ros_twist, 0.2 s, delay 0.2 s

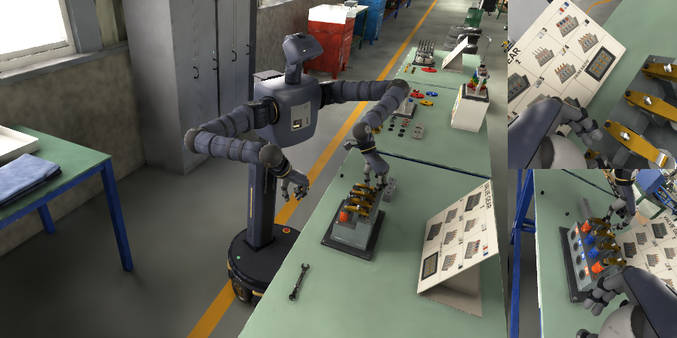R 451 -365 1088, 0 0 -100, 24 97 0, 24, tips 15 27 124, 23 66 126, 7 66 126, -10 40 66, -21 39 59. L 533 -1 1027, 0 1 -100, -100 2 0, 17, tips 17 -34 123, 24 -66 125, 7 -67 125, -10 -40 66, -21 -39 60. Base. Camera 1140 -1125 1823, -65 55 -53, 63 77 3

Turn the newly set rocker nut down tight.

right_twist: {linear: {x: 0.000, y: 0.000, z: 0.000}, angular: {x: 0.00, y: 0.00, z: 0.00}}
right_gripper: {position: 0.023}
right_thumb: {thumb_x: 0.000, thumb_y: 0.000, thumb_z: 0.000}
right_index: {index_x: 0.000, index_y: 0.000, index_z: 0.000}
right_middle: {middle_x: 0.000, middle_y: 0.000, middle_z: 0.000}
right_ring: {ring_x: 0.000, ring_y: 0.000, ring_z: 0.000}
right_little: {little_x: 0.000, little_y: 0.000, little_z: 0.000}
left_twist: {linear: {x: -0.019, y: 0.030, z: 0.000}, angular: {x: 0.00, y: 0.00, z: 0.00}}
left_gripper: {position: 0.028}
left_thumb: {thumb_x: -0.010, thumb_y: 0.011, thumb_z: 0.003}
left_index: {index_x: 0.000, index_y: 0.000, index_z: 0.000}
left_middle: {middle_x: 0.000, middle_y: 0.000, middle_z: 0.000}
left_ring: {ring_x: 0.000, ring_y: 0.000, ring_z: 0.000}
left_little: {little_x: 0.000, little_y: 0.000, little_z: 0.000}
cmd_vel: {linear: {x: 0.000, y: 0.000}, angular: {z: 0.00}}
